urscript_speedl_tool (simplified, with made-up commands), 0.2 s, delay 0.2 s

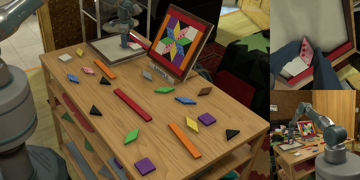R -36 800 1515, 5 96 29, 19 -29 94, 43. Base. Camera 840, 1 61 79, 100 -2 0

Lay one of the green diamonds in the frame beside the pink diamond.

speedl(in_tool([-0.009, 0.004, -0.084, 0.00, 0.00, 0.00]), a=5)
rq_move(134)
set_base([0.000, 0.000, 0.00])
